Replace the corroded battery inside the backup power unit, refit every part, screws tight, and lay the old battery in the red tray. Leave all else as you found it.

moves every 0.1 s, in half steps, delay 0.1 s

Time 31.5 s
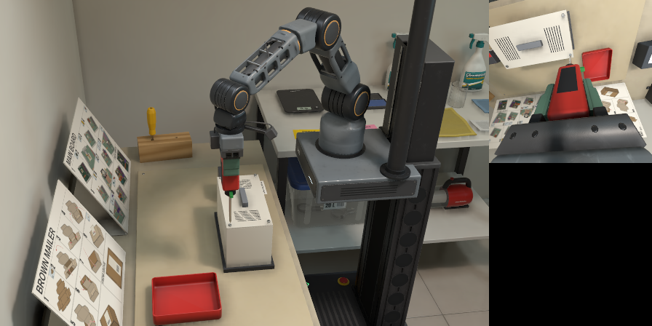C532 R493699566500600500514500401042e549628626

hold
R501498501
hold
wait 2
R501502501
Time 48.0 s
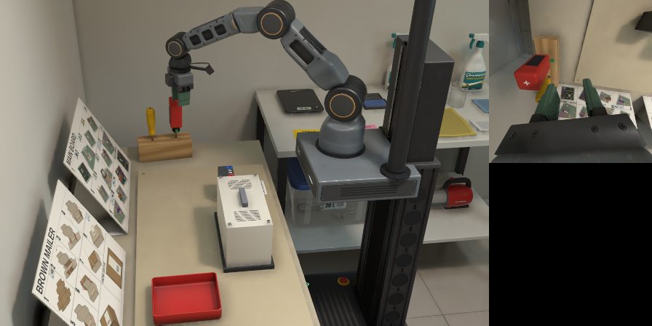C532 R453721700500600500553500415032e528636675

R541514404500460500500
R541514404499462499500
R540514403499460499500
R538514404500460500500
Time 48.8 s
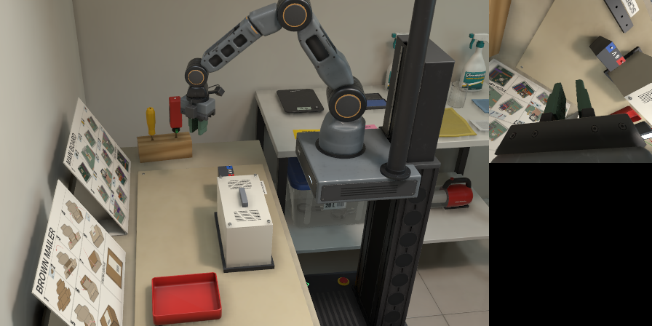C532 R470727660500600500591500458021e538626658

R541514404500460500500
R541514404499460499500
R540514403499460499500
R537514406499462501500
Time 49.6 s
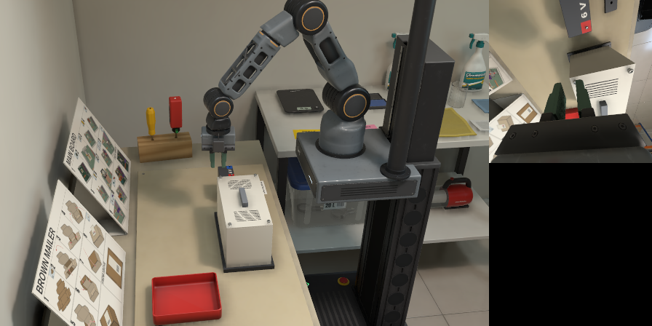C532 R485733624500600500600500508021e543625645

R503528489500496500500
R499518499
hold
hold
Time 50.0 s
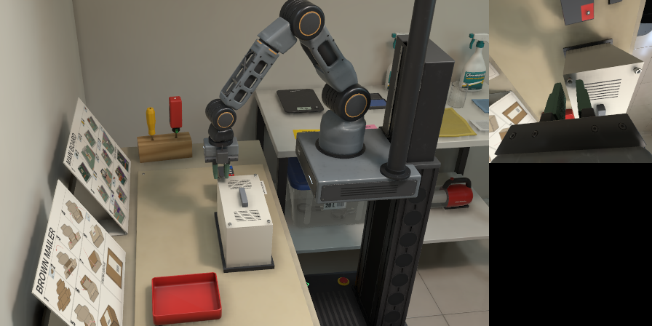C532 R486738620500600500599500514021e540627642

hold
hold
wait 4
R501506499
R503512497
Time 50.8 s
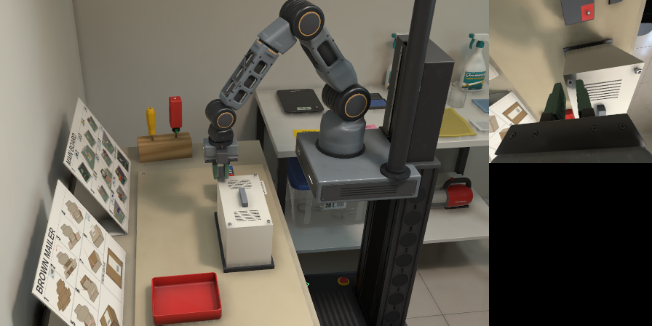C532 R486738620500600500599500514021e540627642

R503514497
R500510500
R500508500
R500506500
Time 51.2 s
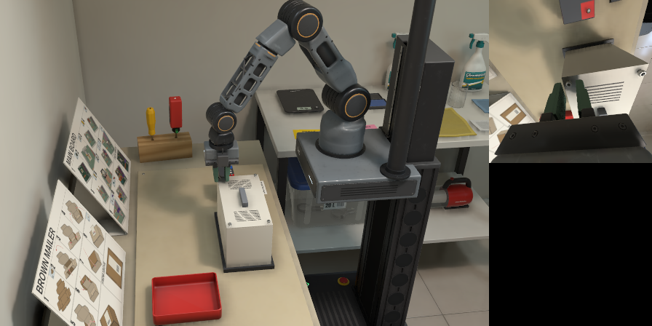C532 R487741620500600500599500514021e539628641

R500504500
hold
R500500500500500500479
hold
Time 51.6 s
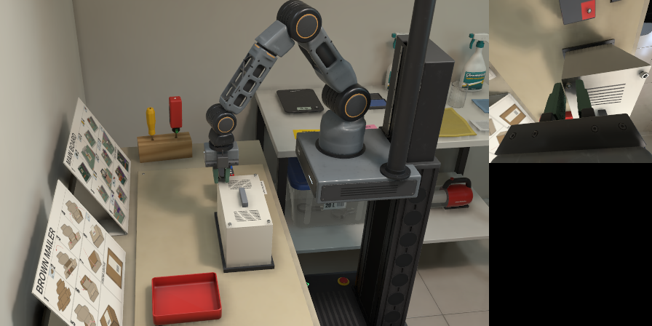C532 R487742620500600500599500514021e538628641

hold
hold
hold
hold
hold
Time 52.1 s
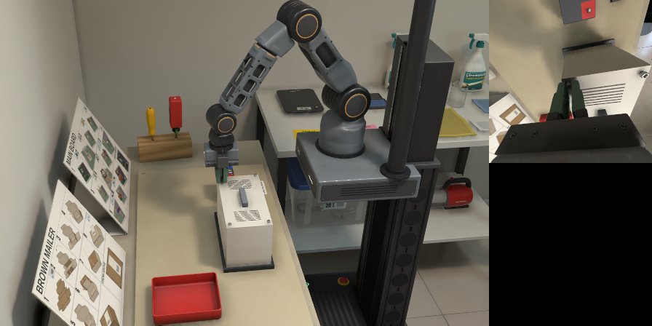C532 R487742620500600500599500514008e538628641

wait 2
R500498500
R500494500
R500492500
R500490500
hold
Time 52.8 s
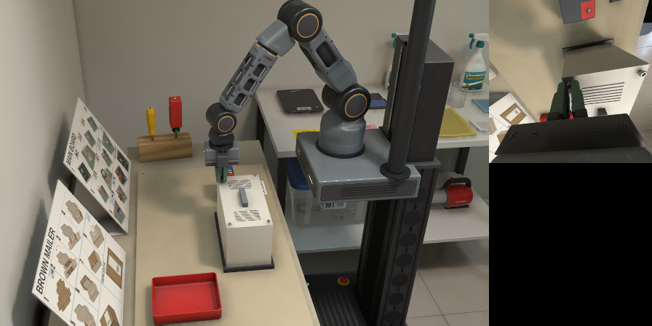C532 R487740620500600500599500514008e539627642

hold
hold
R500488503
R504476510
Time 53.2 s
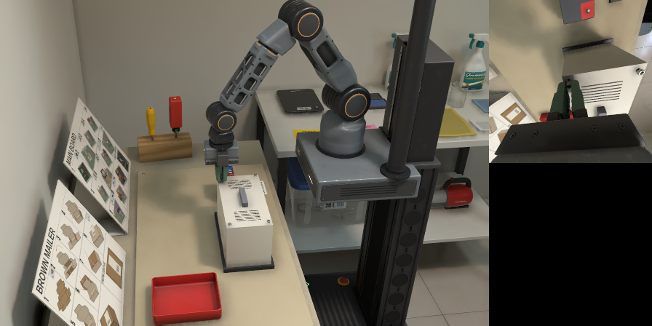C532 R487739620500600500599500514008e540627642

R514474528
R523480550
R533490577
R542498595
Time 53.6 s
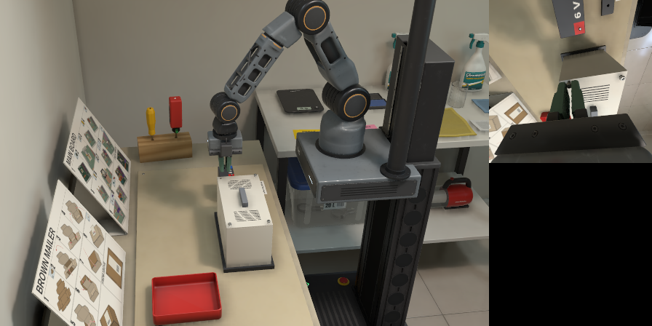C532 R491735629500600500599500514008e546623647

R546508605
R548516607
R545534601
R541552594
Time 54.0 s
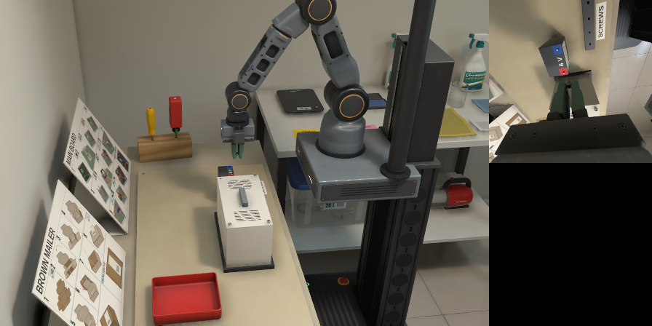C532 R501738651500600499599500513008e550620656

R536572583
R531584573
R529594567
R526598561
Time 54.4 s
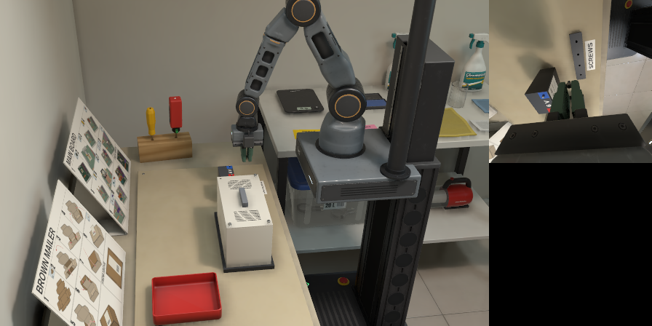C532 R508755667500600499599500514008e538626663

R521592544
R514582528
R507560513
R501536504501500501500
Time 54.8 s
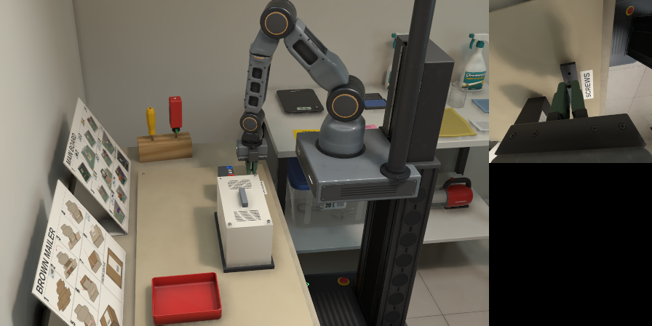C532 R511771673501600500599500514008e524638670

R500518500
hold
hold
hold
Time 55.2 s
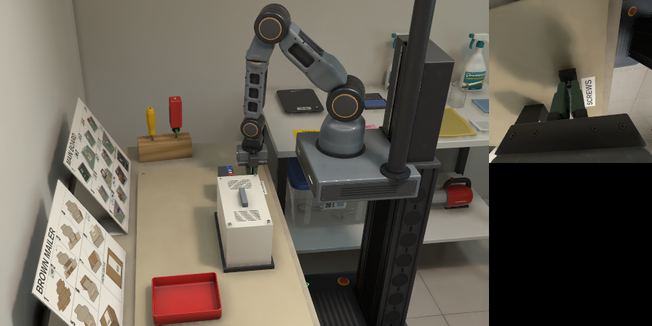C532 R511774673500600500599500514008e523640670

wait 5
R499500499
R499502496
hold
R500502500
R500502500
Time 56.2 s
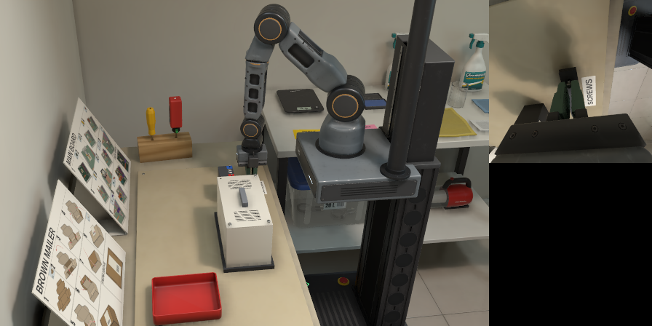C532 R511774673500600500599500513008e522640670

R500504500
R500506500
R500508500
R500506500
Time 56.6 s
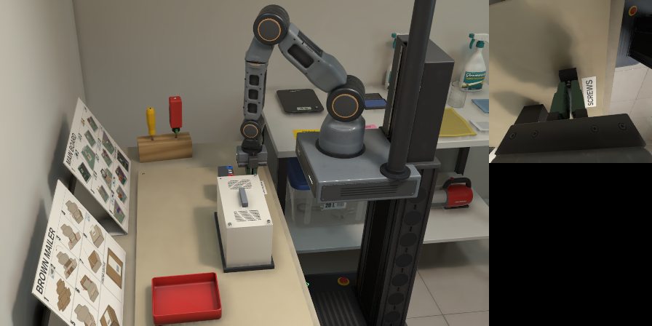C532 R511775673500600500599500514008e521641670

hold
hold
R500504500
R500508500500500500512
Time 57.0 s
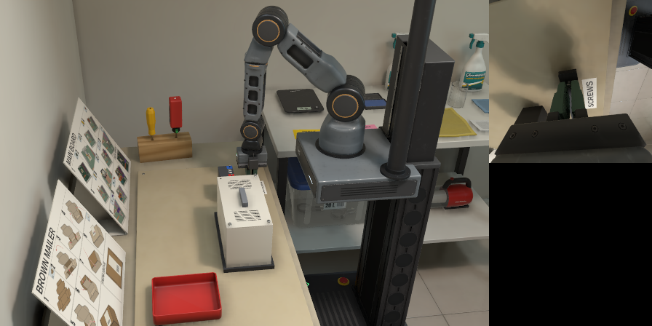C532 R511776673500600500599500514008e521642670

hold
hold
hold
hold
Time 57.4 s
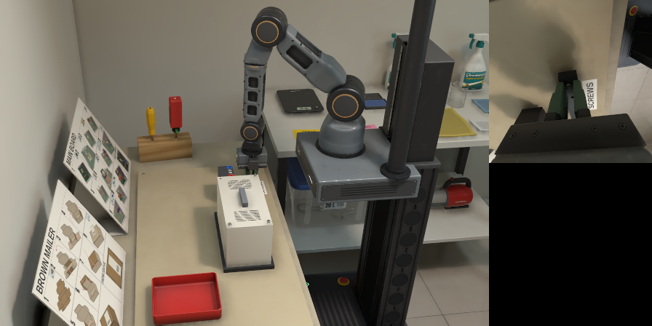C532 R511777673500600500599500514020e520642670

hold
R500498500
R500488500
R500472497
R499448487
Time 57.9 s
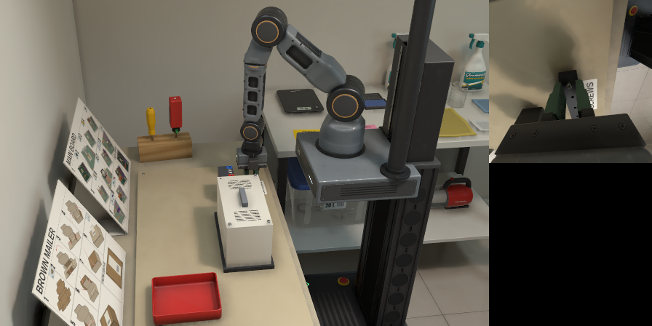C532 R511775673500600500599500513020e522640670

R498426475
R494410456
R491406442
R490406432
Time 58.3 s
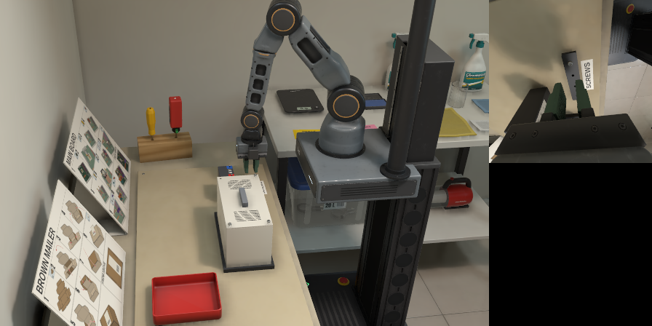C532 R510759666500600500599500514020e537626662

R491412425
R489422414
R484436404497500500500
R485456395
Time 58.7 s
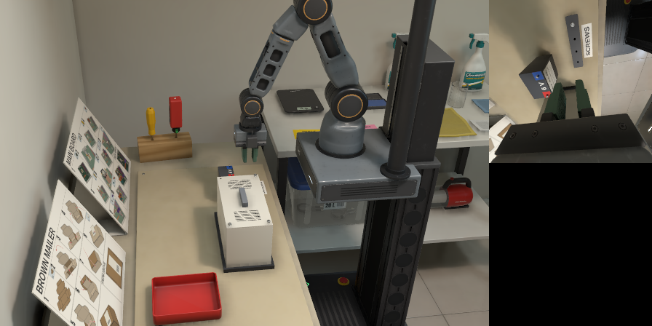C532 R507742650500600501599500514020e552619654

R483470388
R482486384499500499500
R482496381
R482502381
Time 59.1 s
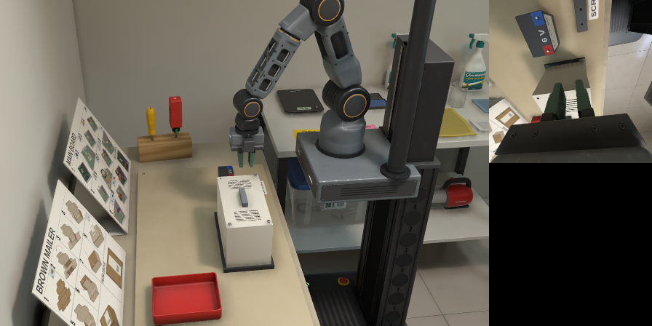C532 R504736630499600501599500514020e553619649

R483502382
R483500382
R482500381
R483502382
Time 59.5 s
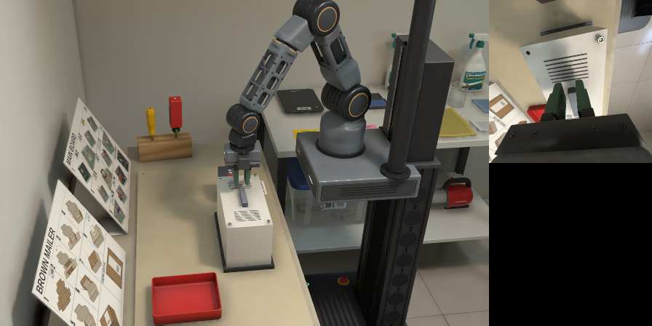C532 R501736606500600501599500513020e549623638

R482502381
R482502384
R483502385499500499500
R486502399
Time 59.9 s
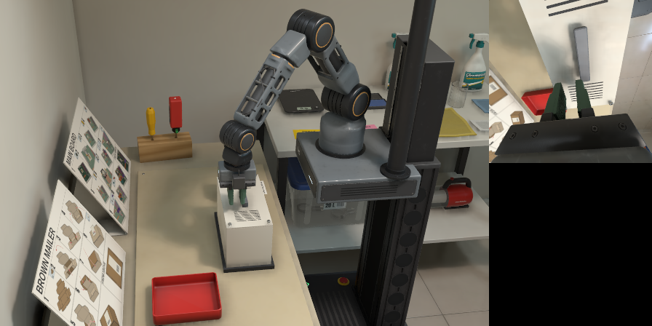C532 R497736579500600501599500513020e544633622

R487504415
R491508445
R495512472
R499508490
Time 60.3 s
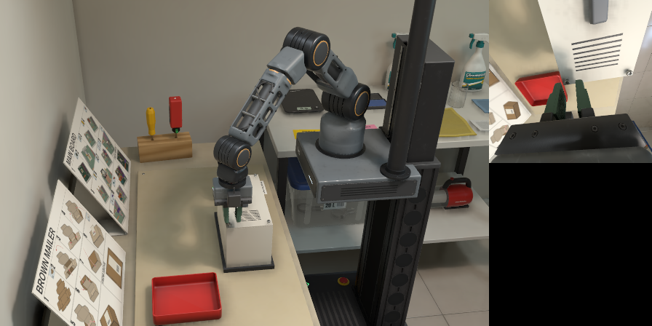C532 R494737564500600501599500513020e541640615

hold
hold
R500500500
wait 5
R497510500
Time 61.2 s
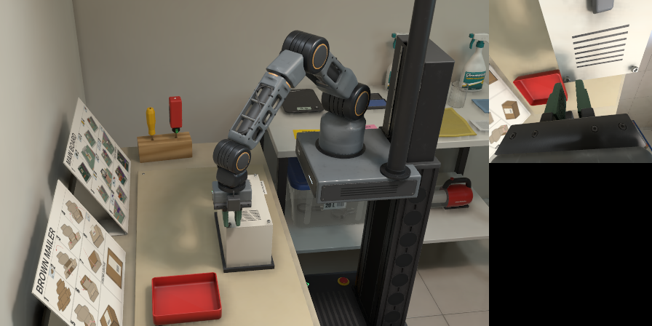C532 R494738563500600500599500513020e541640615

R494518500
R494518500
R497512500
R500508500
